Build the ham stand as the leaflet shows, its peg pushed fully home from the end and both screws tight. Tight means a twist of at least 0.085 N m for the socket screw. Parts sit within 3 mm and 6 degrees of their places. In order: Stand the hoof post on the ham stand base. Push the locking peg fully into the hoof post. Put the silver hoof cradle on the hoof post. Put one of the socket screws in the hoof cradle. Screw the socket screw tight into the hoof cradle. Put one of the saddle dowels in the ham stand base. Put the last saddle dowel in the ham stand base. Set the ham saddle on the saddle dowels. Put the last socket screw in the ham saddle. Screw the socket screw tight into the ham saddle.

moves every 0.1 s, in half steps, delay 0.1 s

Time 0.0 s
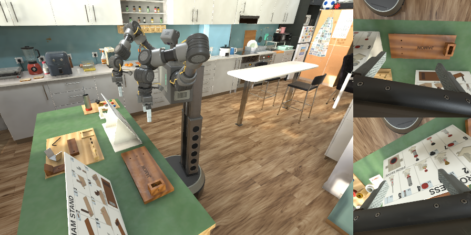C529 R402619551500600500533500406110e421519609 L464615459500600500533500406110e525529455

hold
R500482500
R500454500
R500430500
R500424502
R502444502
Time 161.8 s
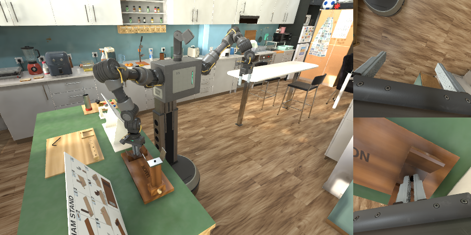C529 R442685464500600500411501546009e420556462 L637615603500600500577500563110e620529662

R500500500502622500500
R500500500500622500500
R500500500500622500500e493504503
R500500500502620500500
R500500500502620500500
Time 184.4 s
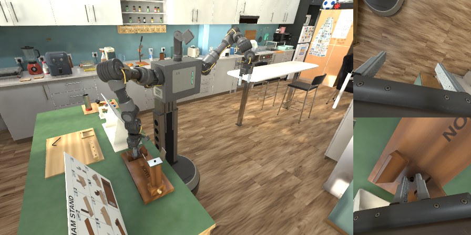C529 R442685464500600501498500400018e425555461 L637615603500600500577500563110e620529662

hold
R500498500500494500500
hold
hold
R500498498500508500500
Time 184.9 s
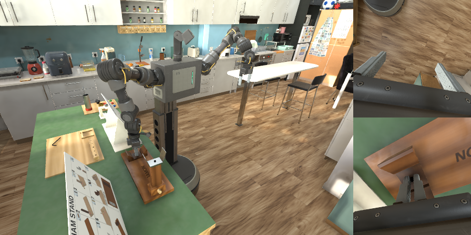C529 R442685464500600500533500406009e426555460 L637615603500600500577500563110e620529662

R500498500500550500500
R500498500500596502500e496500501
R500498500500624502500
R500498500500628500500e494500501
R500498500500628500500
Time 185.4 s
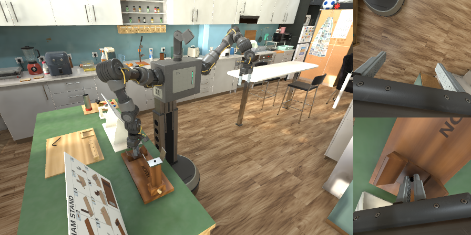C529 R442685464500600501468501405009e425555461 L637615603500600500577500563110e620529662

R500498500500628500500
R500498500502628502500e491502504
R502498500502630502500
R502498500500628502500e493502503
R502498500500630500500e491502504
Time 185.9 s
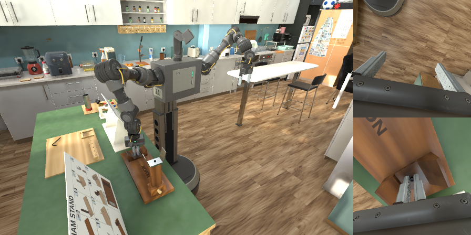C529 R442685464500600502401501488009e422556461 L637615603500600500577500563110e620529662

R502498500500630500500
R502498500500628500500
R502498500500630502500e489502504
R502498500502630500500
R502498500502628500500e493500503
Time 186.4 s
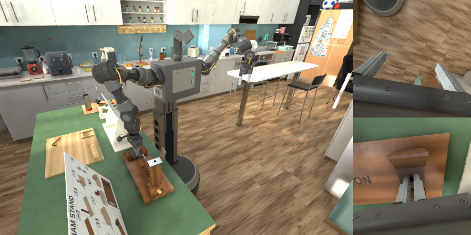C529 R442685464501600501446500584009e419557462 L637615603500600500577500563110e620529662

R502498500500628500500
R502498500500630502500
R502498500502630502500e494502501
R502498500502630500500
R502498500500630500500e493502503
